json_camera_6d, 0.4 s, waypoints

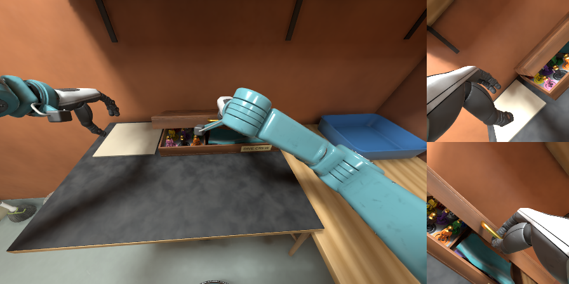R 31 -62 471, -3 42 91, -6 -91 42, 0, tips 12 46 122, 17 53 124, 7 45 63. L -305 -58 411, 2 53 85, -8 85 -53, 59, tips 15 -10 124, 21 -84 126, 4 -84 126. Base. Head -3 43. Camera 426, 0 -73 -68
{"right": {"position": [0.031, -0.062, 0.471], "rotation": [-0.998, 0.040, -0.046, -0.056, -0.906, 0.420], "gripper": 0.000, "thumb": [0.012, 0.046, 0.122], "index": [0.017, 0.053, 0.124], "middle": [0.007, 0.045, 0.063]}, "left": {"position": [-0.305, -0.058, 0.411], "rotation": [0.997, 0.054, -0.059, -0.077, 0.846, -0.528], "gripper": 0.059, "thumb": [0.015, -0.010, 0.124], "index": [0.021, -0.084, 0.126], "middle": [0.004, -0.084, 0.126]}, "base": [0.000, 0.000, 0.000], "head": [-0.051, 0.750]}

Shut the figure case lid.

{"right": {"position": [0.032, -0.028, 0.481], "rotation": [-0.998, 0.039, -0.048, -0.056, -0.891, 0.450], "gripper": 0.000, "thumb": [0.019, 0.072, 0.108], "index": [0.022, 0.027, 0.109], "middle": [0.007, 0.045, 0.063]}, "left": {"position": [-0.305, -0.058, 0.411], "rotation": [0.997, 0.054, -0.059, -0.077, 0.846, -0.528], "gripper": 0.060, "thumb": [0.015, -0.010, 0.124], "index": [0.021, -0.084, 0.126], "middle": [0.004, -0.084, 0.126]}, "base": [0.000, 0.000, 0.000], "head": [-0.051, 0.747]}
